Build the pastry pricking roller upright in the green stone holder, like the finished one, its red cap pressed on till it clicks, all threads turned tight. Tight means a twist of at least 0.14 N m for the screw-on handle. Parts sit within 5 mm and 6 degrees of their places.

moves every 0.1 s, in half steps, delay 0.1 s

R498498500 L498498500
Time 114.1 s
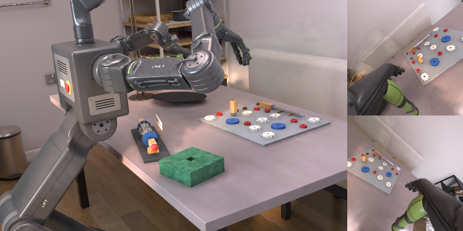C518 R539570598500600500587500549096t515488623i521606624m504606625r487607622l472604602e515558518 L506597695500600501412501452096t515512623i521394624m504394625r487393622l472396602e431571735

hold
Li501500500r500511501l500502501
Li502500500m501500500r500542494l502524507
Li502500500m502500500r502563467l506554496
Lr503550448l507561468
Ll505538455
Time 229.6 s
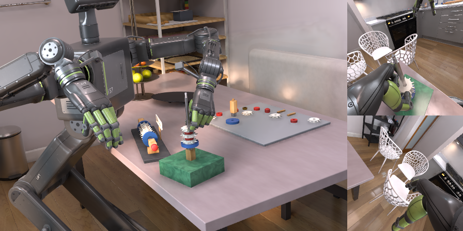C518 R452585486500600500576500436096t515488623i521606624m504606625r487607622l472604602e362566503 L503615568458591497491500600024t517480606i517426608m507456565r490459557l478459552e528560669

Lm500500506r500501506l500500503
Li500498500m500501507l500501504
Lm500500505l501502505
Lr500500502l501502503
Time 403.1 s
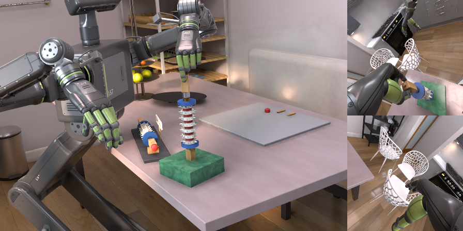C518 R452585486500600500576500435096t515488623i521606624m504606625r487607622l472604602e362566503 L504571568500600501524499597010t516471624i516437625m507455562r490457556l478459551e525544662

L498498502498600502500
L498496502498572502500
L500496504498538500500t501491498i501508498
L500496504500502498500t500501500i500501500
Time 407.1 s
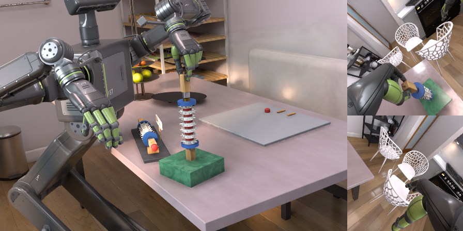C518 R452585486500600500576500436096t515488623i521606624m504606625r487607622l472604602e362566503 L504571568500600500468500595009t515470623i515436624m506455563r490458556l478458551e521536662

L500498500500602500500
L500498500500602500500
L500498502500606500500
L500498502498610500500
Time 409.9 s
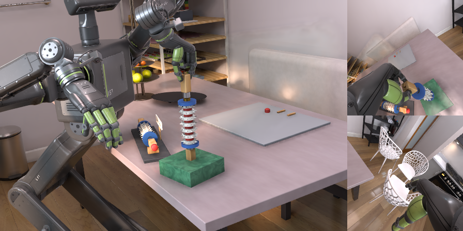C518 R452585486500600500576500436096t515488623i521606624m504606625r487607622l472604602e362566503 L504571568500600500424500435010t515472624i516437625m506457572r490460564l479461558e495518627

Lm500500497r500500497
Lm500500497l500500498
Lm500500497r500500497l500500498
L500500502
Lt502485496m500500497r500499497l500499498
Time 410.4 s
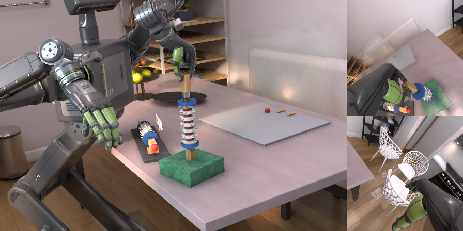C518 R451585486500600500576500436096t515488623i521606624m504606625r487607622l472604602e362566503 L504571568500600500424500435009t515471624i515438625m507457567r490460560l479460554e495518627

hold
Lm500500497r500499498l500499498
hold
Lt502483495i503516495m500499498r499499499
L500500502500506500500t503472489i505527488m500499500r499498499
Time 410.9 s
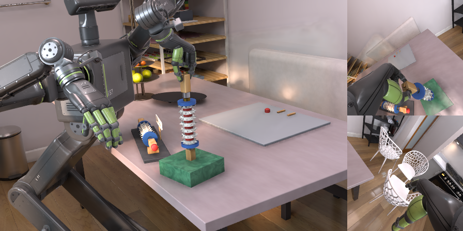C518 R451585486500600500576500435096t515488623i521606624m504606625r487607622l472604602e362566503 L504571568500600500424500435009t515472624i515438625m507456564r490459557l478459552e495518627

L500500502500518500500t505462482i507536481m500499500
L502500502500544500500i507536480m500499500
L502500502500572502500t505462482i507537480e523486548
L502500502498594502500m500500499
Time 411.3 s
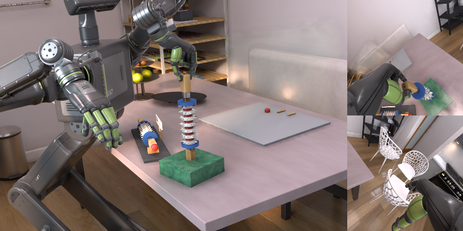C518 R451585486500600500576500435096t515488623i521606624m504606625r487607622l472604602e362566503 L504571568500600500411500454009t515470623i516438625m507455563r490457556l478459551e496517630

L502500502498604500500
L500500502498606500500t505464483i508536481e551516579
L500500502500606502500t504465484i507535482
L500500500500608502500
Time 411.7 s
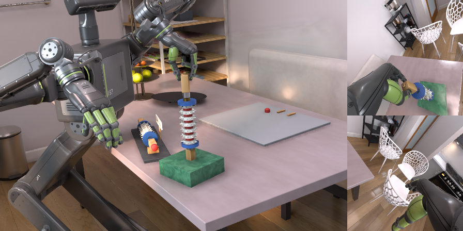C518 R451585486500600500576500435096t515488623i521606624m504606625r487607622l472604602e362566503 L504571568500600500404500528008t515470624i515438625m507455563r490457556l478459551e506517645

L500500500500608500500t504466485i507534483e556556572
L500500502498608500500
L500500502498608502500t504467486i507533484
L500500502500606502500t504468486i507532484
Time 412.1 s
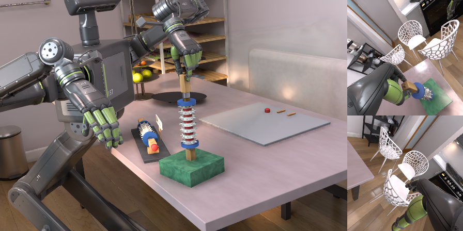C518 R452585486500600500576500436096t515488623i521606624m504606625r487607622l472604602e362566503 L503571568500600500453500588009t515470624i515438625m507455563r490457556l478459551e518528660

L500500502500604500500i506532485
L500500500498604500500t503469487i506531485e523570481
L500500500498606500500
L500500502498590500500
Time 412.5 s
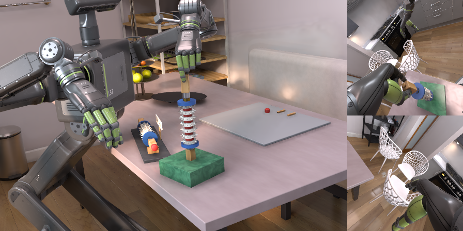C518 R452585486500600500576500435096t515488623i521606624m504606625r487607622l472604602e362566503 L504571567500600500527500596009t515470624i516438625m507455563r490457556l478459551e525545661

L500500502500564500500
L500500504500544498500
L498500504500534498500
L500500504500528500500
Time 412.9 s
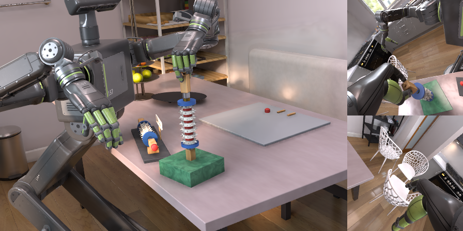C518 R452585486500600500576500435096t515488623i521606624m504606625r487607622l472604602e362566503 L503571567500600500567500575009t518470624i515438625m507455563r490457556l478459551e525552653

L500500502500526500500t500468486i507532484e495502480
L500500502500522500500
L498500504500516500500t498467486i507533483
L498500504500512500500
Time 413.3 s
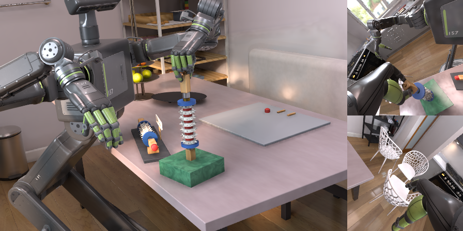C518 R452585486500600500576500436096t515488623i521606624m504606625r487607622l472604602e362566503 L503571567500600500578500562008t520470624i515438625m507455563r490457556l478459551e525553648

L498500504500510500500t497466485i507534482
L500500502500510500500
L500500502500508500500
L498500504500508500500t496467485
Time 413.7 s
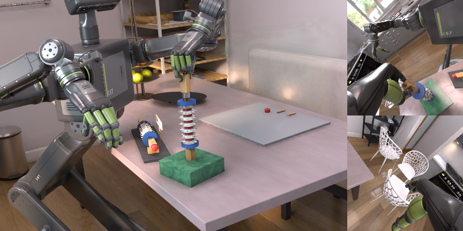C518 R452585486500600500576500435096t515488623i521606624m504606625r487607622l472604602e362566503 L504571567500600500583500556008t520470624i515438625m507455563r490457556l478459551e524554646

L498500504500510500500
L498500504500510500500
L500500502500510500500
L500500502500510498500t495467486i507535482
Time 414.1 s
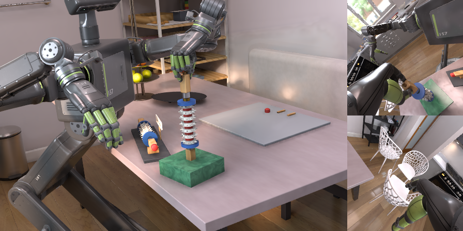C518 R452585486500600500576500435096t515488623i521606624m504606625r487607622l472604602e362566503 L503571567500600500586500550008t520470624i515438625m507455563r490457556l478459551e524554644

L498498504500496500500
hold
hold
Lt495467485
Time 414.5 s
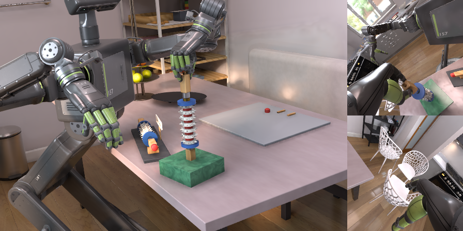C518 R452585486500600500576500435096t515488623i521606624m504606625r487607622l472604602e362566503 L503571568500600500585500552009t519470624i515438625m507455563r490457556l478459551e524554645

hold
L500498502500498500500t496481494i504521492
L500498502500488500500t500498500i501502500
L500498502500466500500t500502500i500498500
L500500504500436500500t500503500i499496500
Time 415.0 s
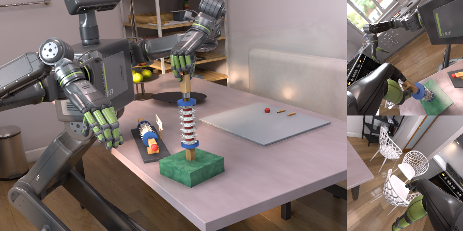C518 R452585486500600500576500436096t515488623i521606624m504606625r487607622l472604602e362566503 L503571567500600500581500558011t519472624i516437625m507455563r490457556l478459551e524554646

L500500504500412500500t499508500i499491500m500501502r500501502l500500502e509474573
L500498504500400500500t498509500i499490500m500501506
L500496502500396500500t498506500i500494500r500502506l501502505
L498498502500398500500t498501500m500500506r500500504l500501503
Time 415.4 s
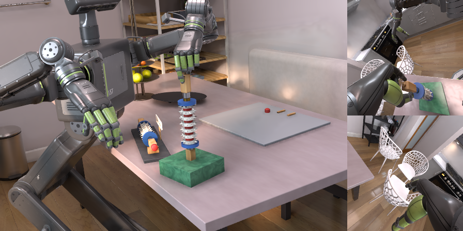C518 R452585486500600500576500436096t515488623i521606624m504606625r487607622l472604602e362566503 L504571568500600500529500596023t517480624i515427625m507456566r490458558l478459553e526549659

L498498502500398500500t498491500i500508500m499500507r500501507l501502506
L500498502500398500500t499494499i501505499r500501504l501501504e464416494
L502498502500400500500t499496500i500504500r500501503
L502496502498420500500t500497500i500504500
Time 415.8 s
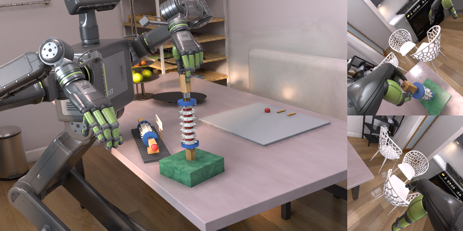C518 R451585486500600500576500435096t515488623i521606624m504606625r487607622l472604602e362566503 L504571568501600500448500586015t515474624i515432625m506457574r490460566l479461560e518529661

L500498502498446500500t500498501i500503501
L502498502500472502500t500497500i500505500
L502498502t500496500i500504500
Lt501488497i502513496m500500499r500500499l500500499
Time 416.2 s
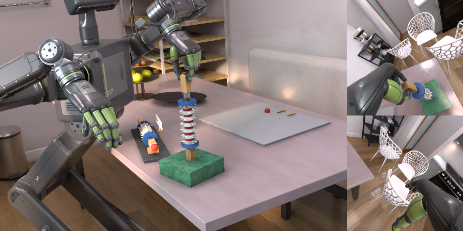C518 R451585486500600500576500435096t515488623i521606624m504606625r487607622l472604602e362566503 L504571568500600500428500570012t515472624i515435626m506457574r490460566l479461560e515525658

Lt502473490i504526489m500500497r500500497l500500498
L498498502500502500500t504463483i507536481l501500497
L500498502500512500500t505462481i508536480m500500497r500500497
L500498502500524500500t505461481i508537480m500500497r500500497l501499497
L500498502500528500500m500500497
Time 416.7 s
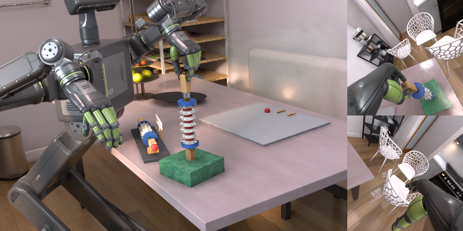C518 R452585486500600500576500436096t515488623i521606624m504606625r487607622l472604602e362566503 L504571568500600500431500572008t516469624i515437625m506456571r490460563l479461557e516526658

L500498502498528500500t502463482m500500497r500500497l500500498
L500498502498530500500t500466484i507534483m500500497r500499497l500500498
L500498502500530500500t498469486i506532485m500500497l500500498e509516513
L500498502500522500500t497470487i506530486m500500497r500499498l500499498
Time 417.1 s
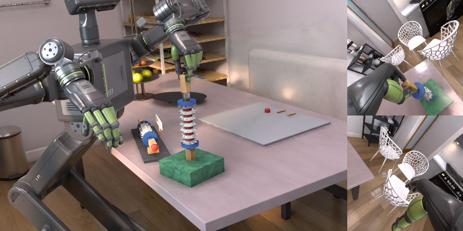C518 R452585486500600500576500436096t515488623i521606624m504606625r487607622l472604602e362566503 L504571568500600500450501587007t521469624i515437625m506456567r490460559l479461554e519531662

L498498502500514500500t495472488i506529487m500500497r500499498l500499498
L498498502500512502500t493473489
L498498502498512502500m500499498r500499499l500499499
L498498502498510500500t492473489r500499499l500499499
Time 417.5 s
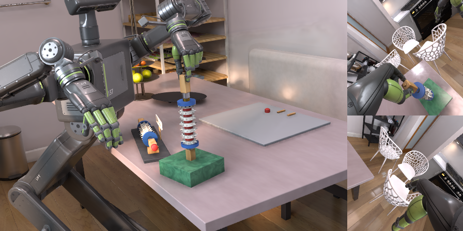C518 R452585486500600500576500435096t515488623i521606624m504606625r487607622l472604602e362566503 L504571568500600500458500591007t522469624i515437625m506456564r490459557l478460552e520532662

L498498502500510500500
L498498502500512500500
L500498502500512500500
L500498502500496500500t491473489r499499500
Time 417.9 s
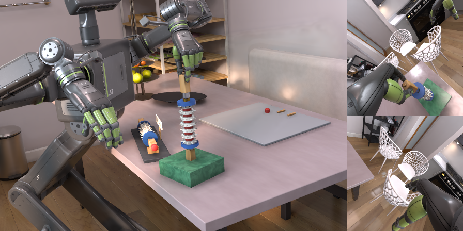C518 R452585486500600500576500436096t515488623i521606624m504606625r487607622l472604602e362566503 L504571568500600500466501594008t522469624i515437625m506455563r490458556l478459551e521534663

hold
hold
Lt491472489
hold
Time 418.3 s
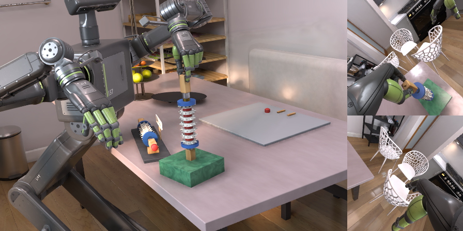C518 R452585486500600500576500435096t515488623i521606624m504606625r487607622l472604602e362566503 L504571568500600500463500593008t521469624i515437625m506455563r490457556l478459551e520533663

Lt494486496i503516495
Lt501500500i500501500
Lt500502500i500498500
Lt500504500i500496500
Lt498510500i500490500m500500502r500501502l500501501
Lt496510500i500490500m500503504r500500504l501503503
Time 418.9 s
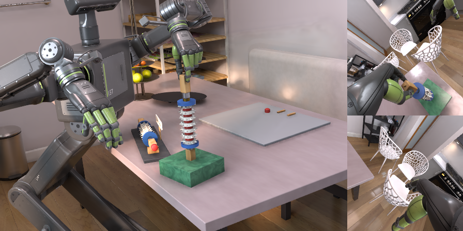C518 R451585486500600500576500435096t515488623i521606624m504606625r487607622l472604602e362566503 L504571567500600500463500593014t521473624i515433625m506455563r490457556l478459551e520533663

Lt495506500i500494500m500502508r500502506l501502505
Lt496501500i500499500m500501507r500501503
Lm500499506r501503504
Lm500499504r500502503l500500502
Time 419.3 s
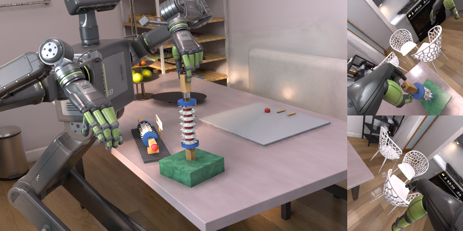C518 R452585486500600500576500435096t515488623i521606624m504606625r487607622l472604602e362566503 L504571568500600500463500593024t516481625i515426625m506457571r490459561l478461556e521533663

Lt499500500r500501503
Ll500500502
L500496502r500499502l501500502
L500494502
L500482504l501500501
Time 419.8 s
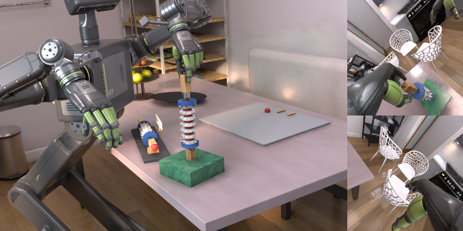C518 R452585486500600500576500436096t515488623i521606624m504606625r487607622l472604602e362566503 L504571568500600500463500593024t515480625i515426626m506457574r490460565l478461558e521533663

L502464504l500500501
L513450519
L527450548
L545462577500488502500
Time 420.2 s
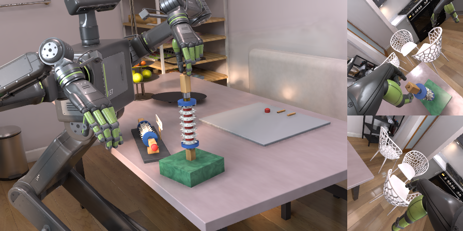C518 R452585486500600500576500435096t515488623i521606624m504606625r487607622l472604602e362566503 L505565569500600500463500593024t515480625i515426626m506457574r490460566l479461559e520531664

L560482600498468504500e492500592
L567500612498452504500t500496499i500504499e488504601
L567508614498446504500t501487498i502513498m500500498r500500498l500500498e484510599
L565518610498444504500t500494499i500506499m500499500r500500499l501500500e480516593
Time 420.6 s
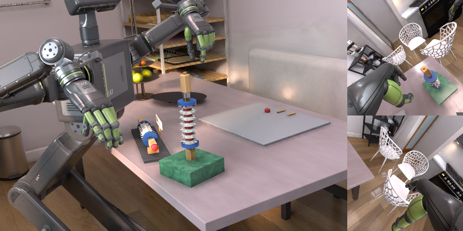C518 R452585486500600500576500436096t515488623i521606624m504606625r487607622l472604602e362566503 L518560591498600498441501581021t515478624i515428625m506457574r490460566l478461560e518533688

L565530608498444504500t501487497i501513497m500500498r500500498l501499498e478524589
L565544608498444504500t499506501i499494501m500500502r500500501l500500501e477532583
L563554606496444504500l500500501
L560560602496442502500
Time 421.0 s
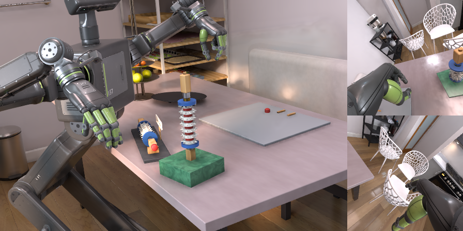C518 R451585486500600500576500435096t515488623i521606624m504606625r487607622l472604602e362566503 L532568614497600493413501550011t515472623i516434624m506457573r490460565l479461559e513540707

L558562600496442502500
L558564598496444502500
L558564598496444502500
L558564600496444500500e471536544
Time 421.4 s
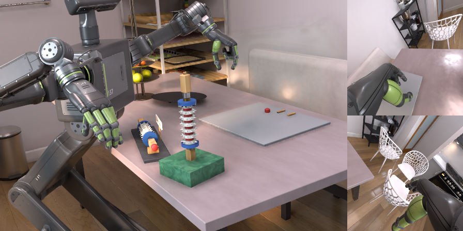C518 R451585486500600500576500435096t515488623i521606624m504606625r487607622l472604602e362566503 L543580632499599489401500515020t515478624i515429625m506456575r490460566l479461559e509547717

L558564600494444498500e469532540
L558564598494444498500
L558564598496444498500
L558564598496444498500
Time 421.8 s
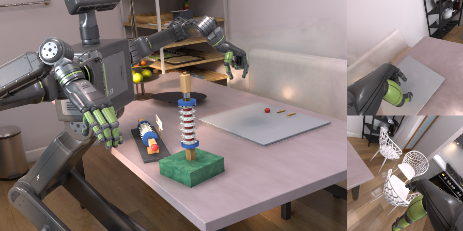C518 R451585486500600500576500436096t515488623i521606624m504606625r487607622l472604602e362566503 L556594653504599484404500473020t515478624i515429625m506456575r490460566l479461559e503555726

L558564598496444498500
L558564598496442496500
L556566596496442496500
L556566596498444496500e508508493
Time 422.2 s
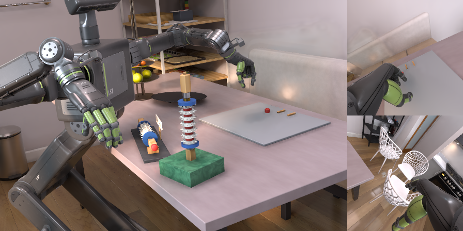C518 R451585486500600500576500435096t515488623i521606624m504606625r487607622l472604602e362566503 L571609677514598485427500432020t515478624i515429625m506456575r490460566l479461559e500563729

L556566594498444494500
L555562588498446494500
L549560581498450494500
L540548567500464496500
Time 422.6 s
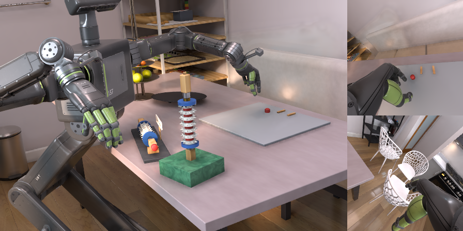C518 R452585486500600500576500436096t515488623i521606624m504606625r487607622l472604602e362566503 L581622694521597489456500410020t515478624i515429625m506456575r490460566l479461559e503564727

L531536548500482498500
L520522531500494498500
L509510517
L504502506500500500500
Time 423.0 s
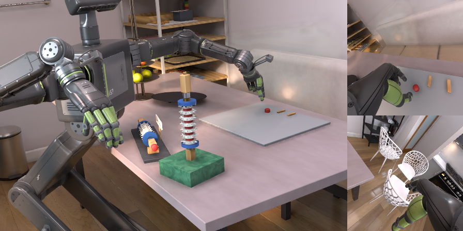C518 R452585486500600500576500436096t515488623i521606624m504606625r487607622l472604602e362566503 L589631706525597493472500404020t515478624i515429625m506456575r490460566l479461559e506567724

hold
hold
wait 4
L500498498
hold
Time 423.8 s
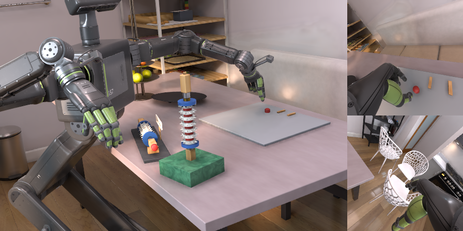C518 R452585486500600500576500435096t515488623i521606624m504606625r487607622l472604602e362566503 L589631707525597493472500404020t515478624i515429625m506456575r490460566l479461559e506567724

hold
hold
L502504500
L506510498
L512522495
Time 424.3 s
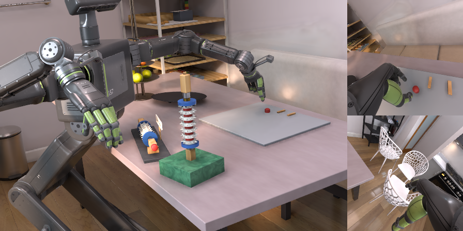C518 R452585486500600500576500436096t515488623i521606624m504606625r487607622l472604602e362566503 L589632706525597493472500404020t515478624i515429625m506456575r490460566l479461559e506567723

L518534493
L516542495
L510544497e517510481
L504536498
